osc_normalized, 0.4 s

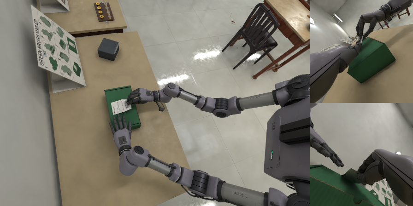R 700 -12 906, 71 52 -47, 41 24 88, 0, tips 15 41 124, 21 51 125, 5 53 125, -11 49 120, -28 48 110. L 660 146 844, 27 -26 -93, -56 74 -37, 29, tips 55 -104 75, 30 -141 100, 5 -153 102, -20 -145 97, -44 -120 88. Base. Camera 562 305 1718, 1 -42 -91, -91 -37 17

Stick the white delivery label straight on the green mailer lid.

[-0.031, -0.026, -0.127, 0.000, 0.000, 0.000, 0.99, 0.000, 0.000, 0.000, 0.000, 0.000, 0.000, 0.000, 0.000, 0.000, 0.000, 0.000, 0.000, 0.000, 0.000, 0.000, 0.221, -0.255, -0.140, -0.008, 0.005, -0.002, 0.40, 0.000, 0.000, 0.000, 0.000, 0.000, 0.000, 0.000, 0.000, 0.000, 0.000, 0.000, 0.000, 0.000, 0.000, 0.000, 0.000, 0.000, 0.000]
